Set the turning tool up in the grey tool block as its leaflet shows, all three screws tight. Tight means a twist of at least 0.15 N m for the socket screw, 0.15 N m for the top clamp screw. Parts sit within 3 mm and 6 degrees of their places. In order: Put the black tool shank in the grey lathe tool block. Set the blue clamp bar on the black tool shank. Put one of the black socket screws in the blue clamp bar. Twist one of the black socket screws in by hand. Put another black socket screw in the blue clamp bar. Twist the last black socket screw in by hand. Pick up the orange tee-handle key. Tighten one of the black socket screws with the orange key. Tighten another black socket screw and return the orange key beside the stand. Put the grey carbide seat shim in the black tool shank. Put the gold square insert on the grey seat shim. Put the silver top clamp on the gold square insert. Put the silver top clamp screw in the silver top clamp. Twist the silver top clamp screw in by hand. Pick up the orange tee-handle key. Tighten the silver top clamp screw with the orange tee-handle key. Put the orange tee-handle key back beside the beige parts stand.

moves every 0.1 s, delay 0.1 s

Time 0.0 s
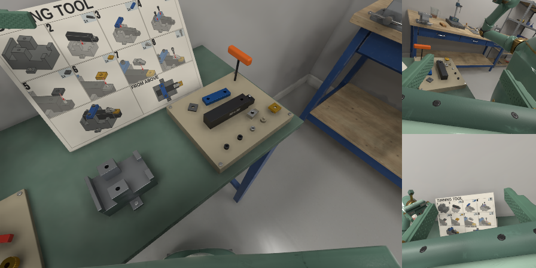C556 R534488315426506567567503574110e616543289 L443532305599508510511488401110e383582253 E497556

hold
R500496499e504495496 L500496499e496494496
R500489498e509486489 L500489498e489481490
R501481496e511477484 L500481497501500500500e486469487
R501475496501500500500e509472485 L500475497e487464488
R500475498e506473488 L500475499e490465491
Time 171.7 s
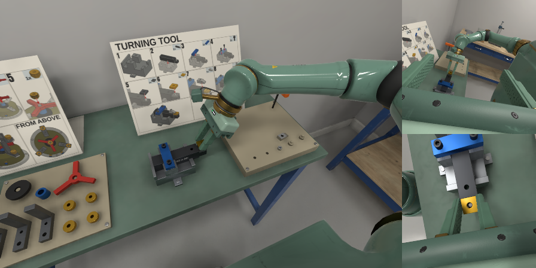C550 R499609332453586482464500593025e594550320 L421533289591507540540488409110e374572209 E479550

R500504500
R500505499
R500505499
R500503500
R500499500
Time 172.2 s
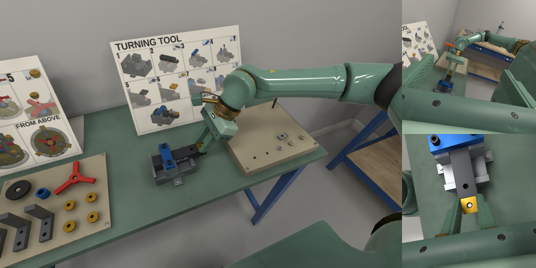C550 R499612332453586482463500593025e593551320 L421533289591507540540488409110e374572209 E479550

hold
hold
hold
hold
hold
R501500500500500500510
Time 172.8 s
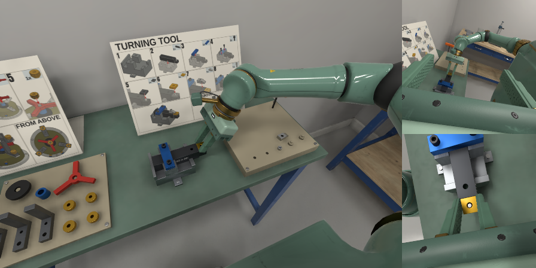C550 R499612332453587482464500593025e593551320 L421533289591507540540488409110e374572209 E479550

R501500500500500500509
hold
R500497499
R500493499
R504488501
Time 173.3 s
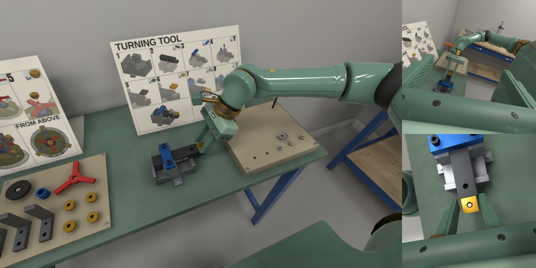C550 R499611332453587482463500593034e593551320 L421533289591507540540488409110e374572209 E479550

R511485502
R523487504501498498500
R537492507501497497500
R545495510501497497500
R547498510501497497500
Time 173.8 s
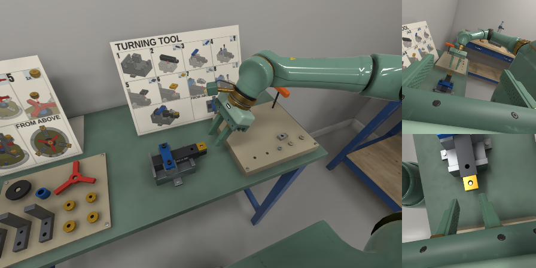C550 R512605335456588482461500592034e600547317 L421533289591507540540488409110e374572209 E479550

R547499510501497496500
R548500511501497496500
R548500511502497496500
R549501511502497496500
R549503511501497496500
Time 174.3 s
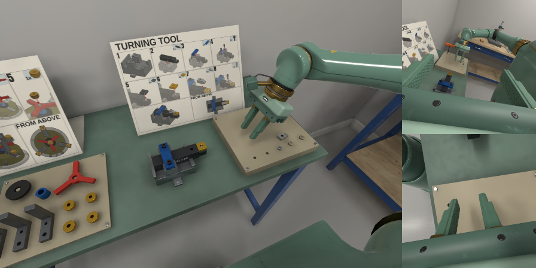C550 R537605341463591483456499590034e613543306 L421533289591507540540488409110e374572209 E479550

R547505510501496496497
R544510509502497496500
R540517509502498497500
R531519507501498498500
R522516505501498498500
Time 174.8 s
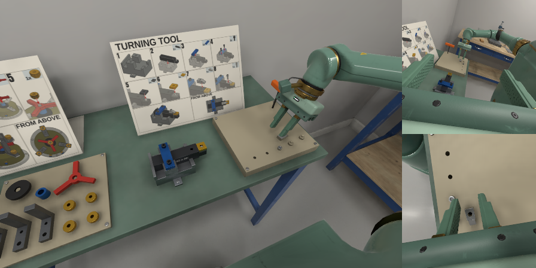C550 R561611346469593483452499588031e620542299 L421533289591507540540488409110e374572209 E479550

R512510502
hold
R501500500
R500500500
hold
hold
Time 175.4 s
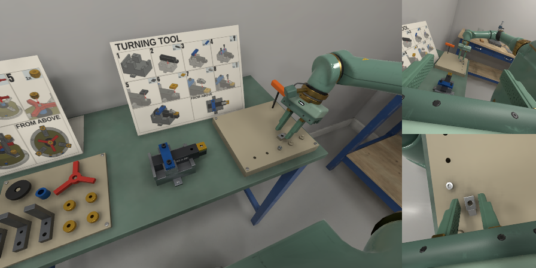C550 R565615347470594483450500587031e621543298 L421533289591507540540488409110e374572209 E479550

R500505499
R500510499
R499511499
R499510499
R499506499
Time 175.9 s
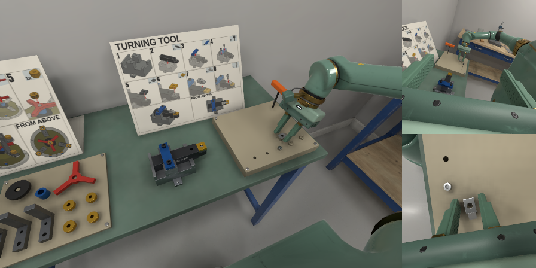C550 R565619347470594483450500587031e620544298 L421533289591507540540488409110e374572209 E479550

hold
hold
R500499500500500500470
hold
R500500500
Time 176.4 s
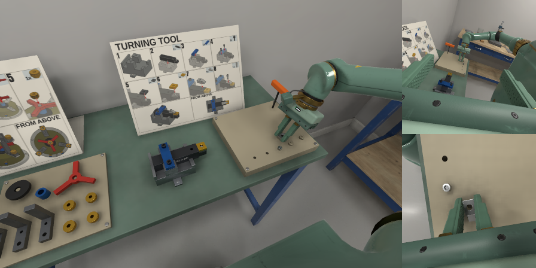C550 R565620347470594483450500587018e620544299 L421533289591507540540488409110e374572209 E479550

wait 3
R500498500
R497490499
R493479498500501500500
R484471495
R475468493500501500500
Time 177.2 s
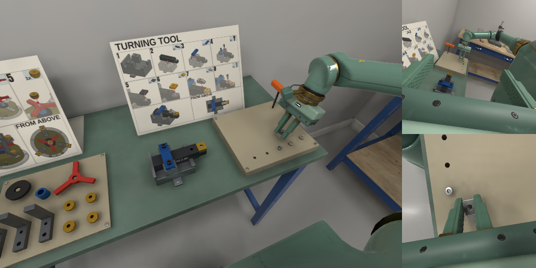C550 R562614346470594484451500587018e620543298 L421533289591507540540488409110e374572209 E479550

R464477491499502500500e493494510
R457488489499502500500
R453495489500502500500
R452498488500503500500
R452499488500503501500
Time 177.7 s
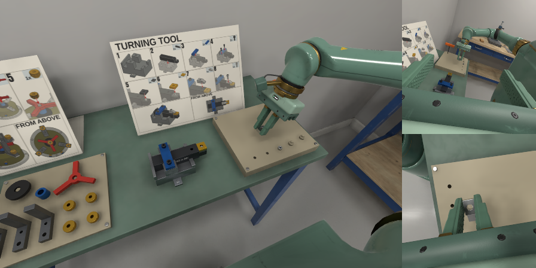C550 R541605341470594484454500589018e615541304 L421533289591507540540488409110e374572209 E479550

R452499488500503501500
R453500489
R453500488501502500500
R453500488501503500500
R453501489500503501500e466503520
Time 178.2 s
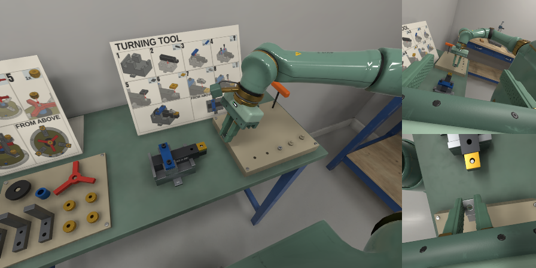C550 R515605334470594486459500591018e601544316 L421533289591508540540488409110e374572209 E479550

R455502489500503501500
R459503490
R467504492500502501500
R477504494
R489502497
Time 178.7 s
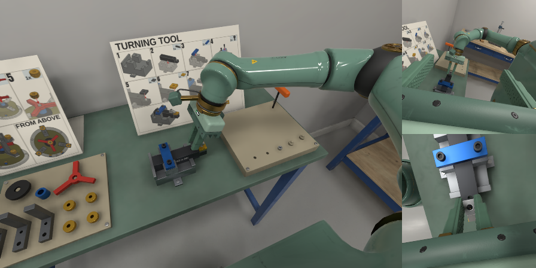C550 R493607329468594487463500593018e583547325 L421533289591507540540488409110e374572209 E479550

hold
hold
hold
hold
R500500500
R501502500501500500500
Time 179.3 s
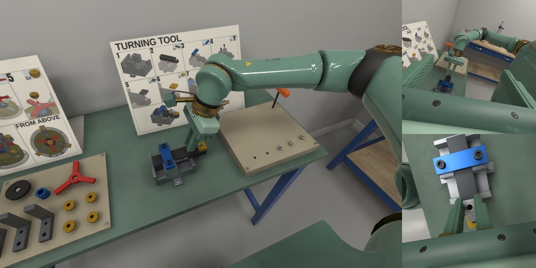C550 R491607329468594487463500593018e581547326 L421533289591507540540488409110e374572209 E479550

R501503500
R501503500
R500503499
R500504499
R500503500
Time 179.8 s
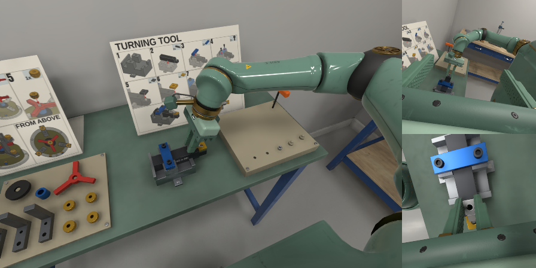C550 R491609329468594488463499593018e581548326 L421533289591507540540488409110e374572209 E479550

R501503500
hold
R500499500
hold
hold
hold
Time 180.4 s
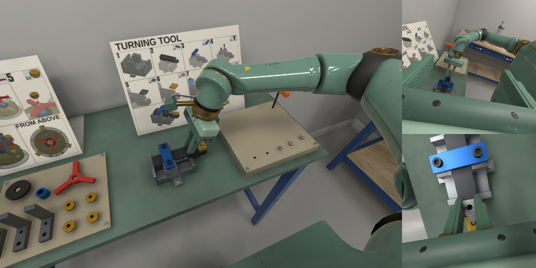C550 R491610329468594488463499593018e581549326 L421533289591507540540488409110e374572209 E479550

hold
R501500499
R501500499500500500510
R500500499500500500509
R500499500
R500494500
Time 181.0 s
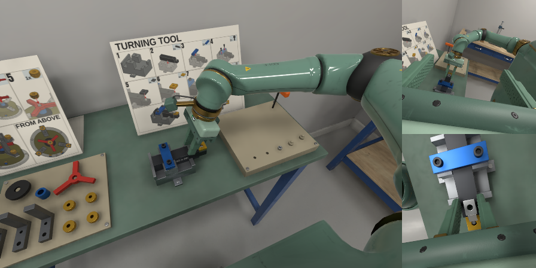C550 R491610329468594488463499593027e581549326 L421533289591507540540488409110e374572209 E479550

R501488500
R507485500500499499500
R515485501501498498500
R530488502502495497500
R543493503502493495500
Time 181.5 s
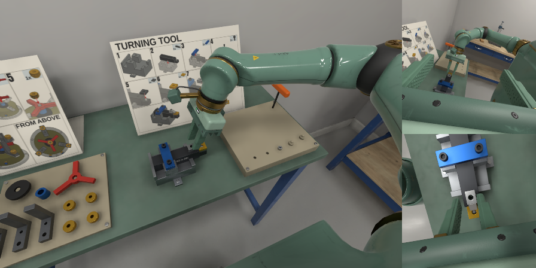C550 R496604329470595488461499592027e583545325 L421533289591507540540488409110e374572209 E479550

R551496504503493493500
R552499505503493493500
R552500505503492493500
R553500505503492493500
R553500505503492493500
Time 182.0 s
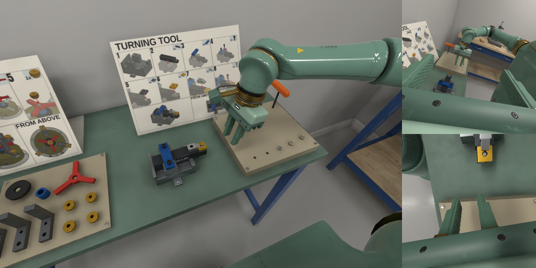C550 R523602332482598491448499586027e601540317 L421533289591507540540488409110e374572209 E479550

R552501505504492493500
R552505506505492492500
R551511505504492492500
R545519505503493494500
R539526505503495495500
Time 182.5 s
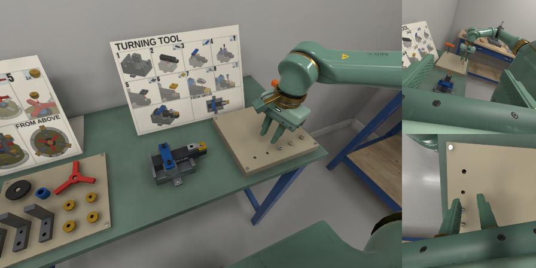C550 R551606335495600497436499577027e616538304 L421533289591507540540488409110e374572209 E479550

R529526503503496496500
R518520501
R509511500501499499500
hold
hold
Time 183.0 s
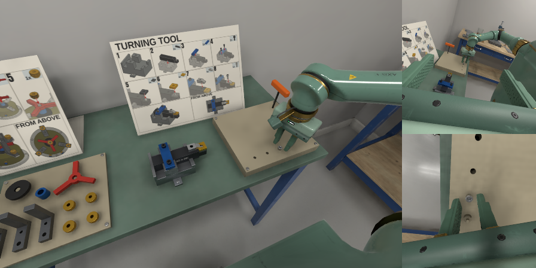C550 R562616337500600500433500574027e621541298 L421533289591507540540488409110e374572209 E479550

hold
hold
R500504500
R500509501
R501510501
R501509500
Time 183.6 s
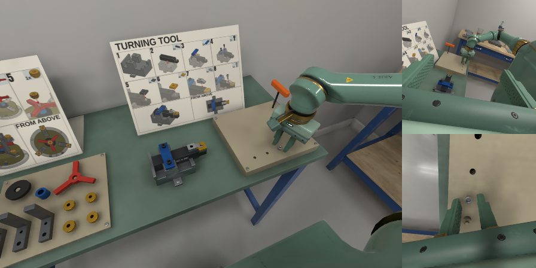C550 R562619337500600500433500574027e620541298 L421533289591507540540488409110e374572209 E479550

R500505499
hold
hold
R500500500500500500474
hold
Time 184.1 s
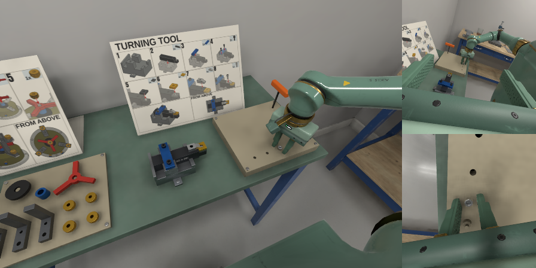C550 R562620337500600500433500574026e620542299 L421533289591507540540488409110e374572209 E479550

hold
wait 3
R500498499
R500490499
R499480500
R497475499500498500500
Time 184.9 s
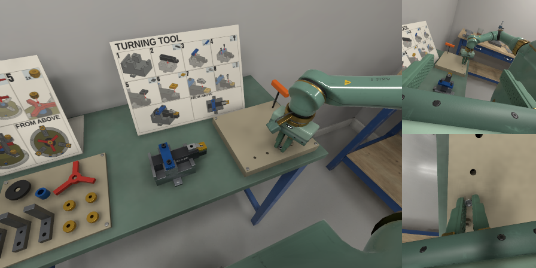C550 R562619337500600500433500574012e620541298 L421533289591507540540488409110e374572209 E479550

R492472499500497500500
R482467498500495500500
R472464497499491500500e487488517
R463475496499487499500e478489526
R455488496500484499500e472491531
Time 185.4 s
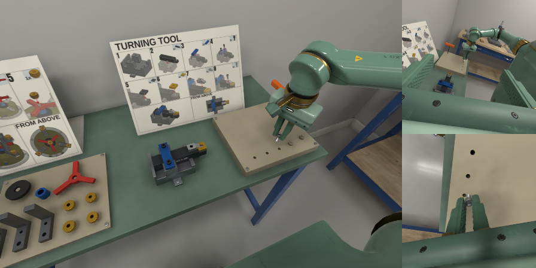C550 R555602336500600500426499568012e618537301 L421533289591507540540488409110e374572209 E479550

R451496495500482500500
R449498495500481501500
R448499494500481501500
R448500494500482501500
R448500495500482501500
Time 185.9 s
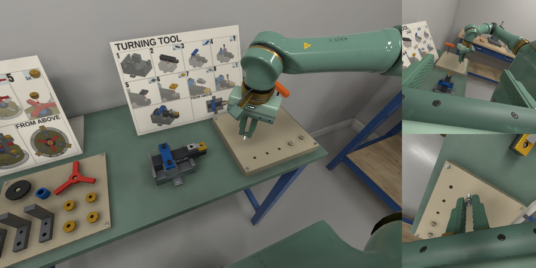C550 R528599333501600500408501540012e599534318 L421533289591508540540488409110e374572209 E479550

R449501495500482501500
R449503495500482501500
R452504495500483501500
R462504496500487501500
R473504497500490501500
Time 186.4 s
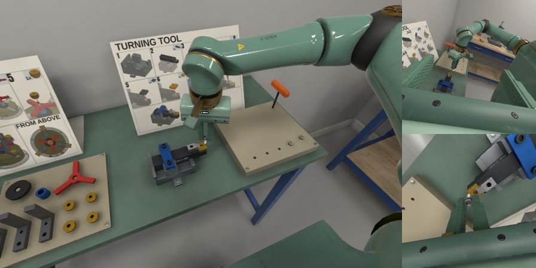C550 R501600330501600500400501507012e573534329 L421533289591508540540488409110e374572209 E479550

R487503499
hold
R500500500
hold
hold
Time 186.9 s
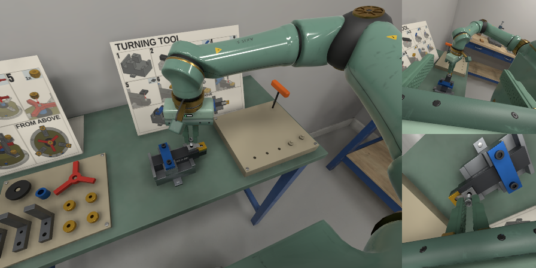C550 R493602330500600500400500498012e565534330 L421533289591507540540488409110e374572209 E479550

R500501499501499500500
R500502499
R500504500
R500504500
R501504500
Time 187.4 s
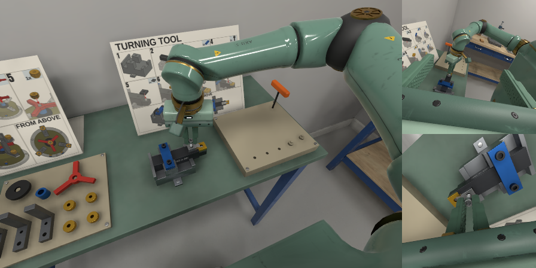C550 R493603330500600501400500498012e565535330 L421533289591507540540488409110e374572209 E479550

R501504499
R500504499
R500504500
R500504500
R501504500
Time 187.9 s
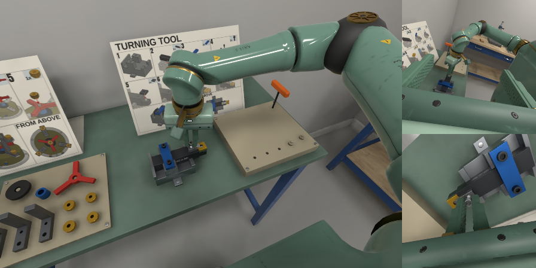C550 R493605329500600501400500498012e565536330 L421533289591507540540488409110e374572209 E479550

R501504500
R500504500
R500503499
R500499499
hold
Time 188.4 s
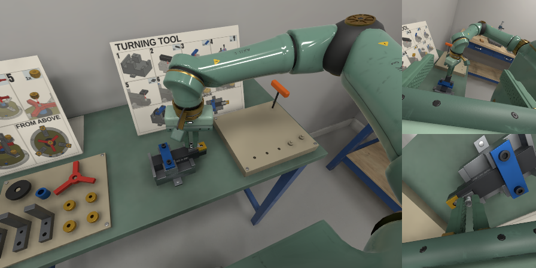C550 R493607330500600501400500498012e565537330 L421533289591507540540488409110e374572209 E479550

hold
hold
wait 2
R500500499500507500500
R500500499500527501500
R500500499500545501500
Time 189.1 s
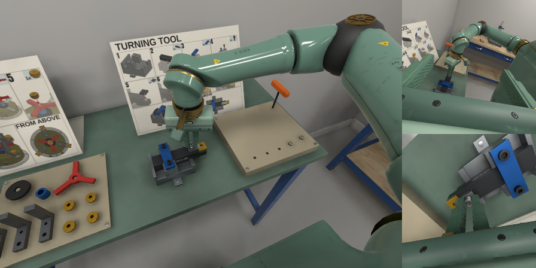C550 R493607330500600501400500502012e565537330 L421533289591507540540488409110e374572209 E479550

R500500499500552500500
R500500499500553500500
R499500499500553501500
R499500499500554501500
R499500499500554501500
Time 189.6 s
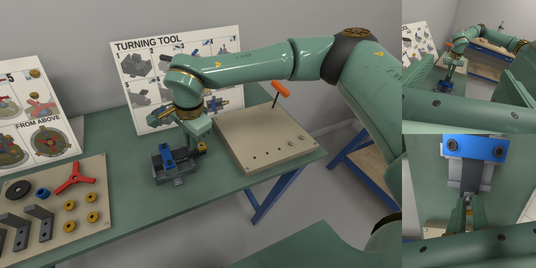C550 R493607329500600501441499581012e566543330 L421533289591507540540488409110e374572209 E479550

R499500500500554501500
R499500500500553501500
R499500500501554501500
R499500500501554500500
R499500500500554500500
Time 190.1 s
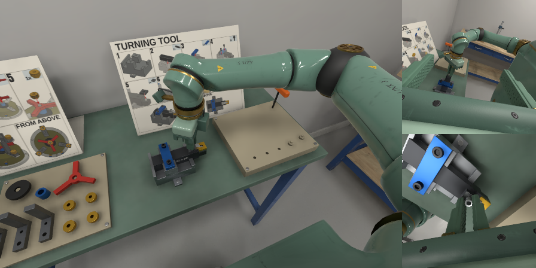C550 R493607329500600501537499593012e566549329 L421533289591507540540488409110e374572209 E479550

R499501501500554501500
R499501501501554501500
R499500501501554500500
R499500501501554500500
R500501501501554501500
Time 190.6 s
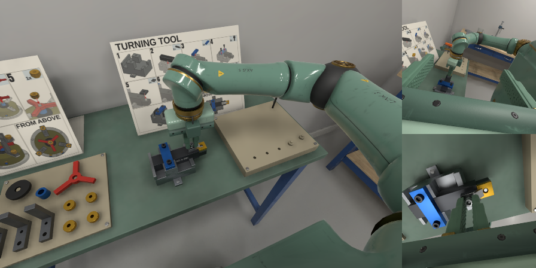C550 R493607329500600501598500518012e566556328 L421533289591507540540488409110e374572209 E479550

R500501501501553501500
R500501501500553500500
R500501501500554500500
R500501501500554501500
R501501501500554501500
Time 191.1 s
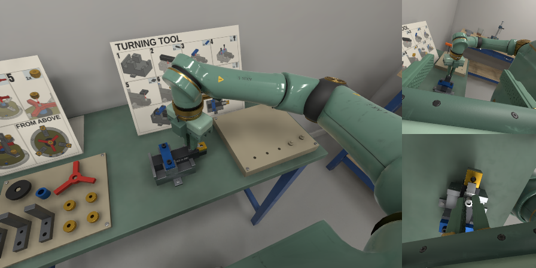C550 R493607329500600501568500427012e565564325 L421533289591507540540488409110e374572209 E479550

R501501501501554500500
R501500500500547500500
R501500500500527500500
R501500500500508500500
hold
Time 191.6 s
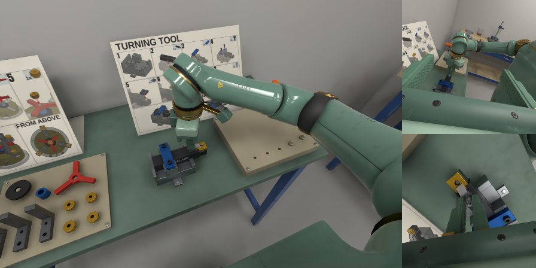C550 R493607329500600501491501400012e564570323 L421533289591507540540488409110e374572209 E479550

hold
R501500500500475500510e505480508
R501500500500451500500e508460514
R501500500500444500500e507461512
R500499500500443500500
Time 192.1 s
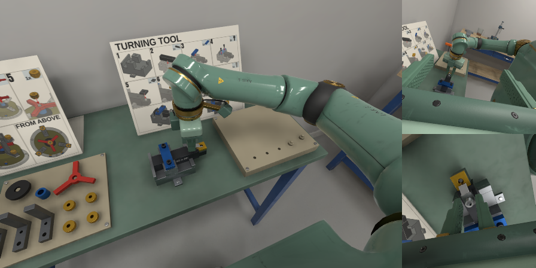C550 R493607329500600501515501401022e565562326 L421533289591507540540488409110e374572209 E479550

R501499500500441500500
R501499500500442500500
R500499500500443500500
R500499500500443500500
R500499500500443499500
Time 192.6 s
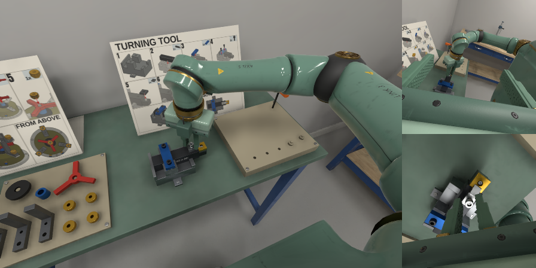C550 R493607330499600501597501478022e566551329 L421533289591507540540488409110e374572209 E479550

R500499500500443499500
R500499500500443500500
R501499499499442500500
R501499499499442500500
R500499500500443500500e499494500
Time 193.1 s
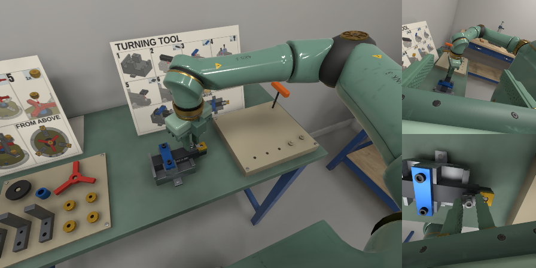C550 R493607330500600501565499576022e566542330 L421533289591507540540488409110e374572209 E479550

R500499500500443500500
R500500499500443500500
R500500499500443500500
R500499500500442500500
R500499500500443500500
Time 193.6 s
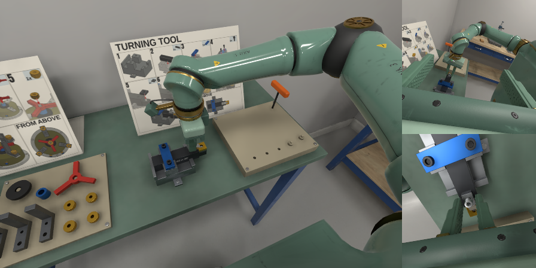C550 R493608330500600501463499593022e565538330 L421534289591507540540488409110e374572209 E479550

R500499500500443500500
R500499500500442499500
R500499500500442499500
R501499500500443500500
R501500500500447500500
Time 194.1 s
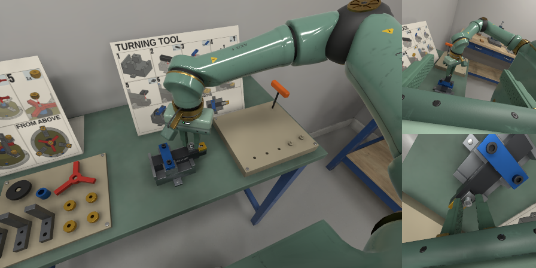C550 R493607330500600501401500510022e563531330 L421533289591507540540488409110e374572209 E479550

R500499499500467500500
R500499499500488499500
hold
R500500500
R500500500500504500478
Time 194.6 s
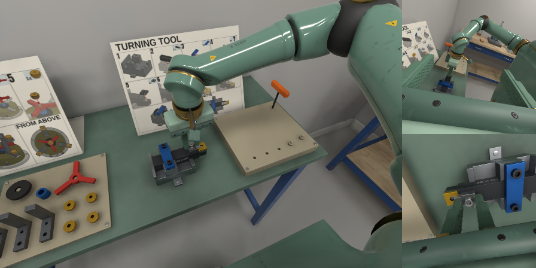C550 R493607330500600501409500460022e562528330 L421534289591507540540488409110e374572209 E479550

R500500500500523501500
R500499500500542501500
R500500499500550500500
R500500499500552500500
R500500499500553501500
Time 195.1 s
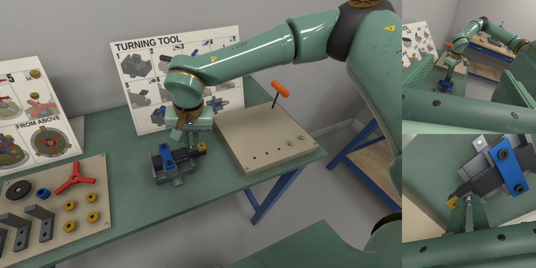C550 R493607330500600501401500511012e563531330 L421533289591507540540488409110e374572209 E479550

R499500500500553501500
R499500500500553501500
R499500500500552501500
R499500500500552501500
R498500500501552501500
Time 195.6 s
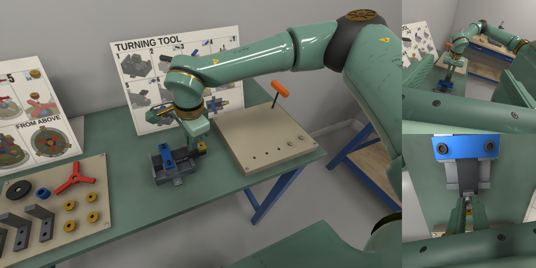C550 R493607330500600501455500589012e564536330 L421533289591507540540488409110e374572209 E479550

R498500501501552501500e502515500
R498500501500552501500
R498500501500553501500
R498500501501553501500
R499500502501552500500
